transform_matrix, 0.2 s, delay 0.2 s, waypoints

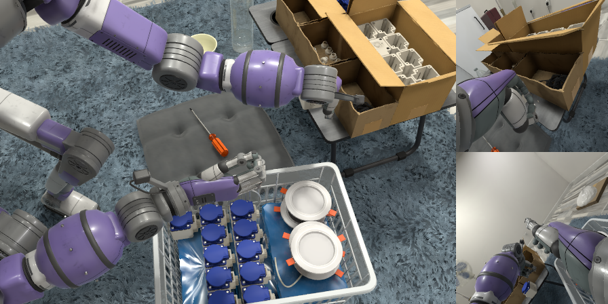R 529 197 508, -4 100 0, 100 4 0, 0, tips 65 96 79, 23 80 105, 5 84 111, -13 78 106. L 636 499 340, 12 3 -99, 20 -98 0, 0, tips 17 -36 106, 19 -52 108, 6 -43 69, -10 -41 60. Camera 751 -225 1166, -29 50 -82, 89 44 -4
right matrix: 0.002 0.999 -0.037 0.529 -0.004 0.037 0.999 0.197 1.000 -0.002 0.004 0.508; gripper: 0.000; thumb: 0.065 0.096 0.079; index: 0.023 0.080 0.105; middle: 0.005 0.084 0.111; ring: -0.013 0.078 0.106
left matrix: 0.974 0.195 0.119 0.636 0.193 -0.981 0.027 0.499 0.122 -0.003 -0.993 0.340; gripper: 0.000; thumb: 0.017 -0.036 0.106; index: 0.019 -0.052 0.108; middle: 0.006 -0.043 0.069; ring: -0.010 -0.041 0.060

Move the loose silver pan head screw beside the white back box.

right matrix: -0.003 0.999 -0.037 0.530 0.004 0.037 0.999 0.197 1.000 0.003 -0.005 0.507; thumb: 0.064 0.096 0.079; ring: -0.013 0.079 0.106
left matrix: 0.905 0.403 0.136 0.614 0.398 -0.915 0.063 0.522 0.150 -0.003 -0.989 0.370; thumb: 0.017 -0.038 0.105; index: 0.019 -0.050 0.107; middle: 0.006 -0.043 0.070
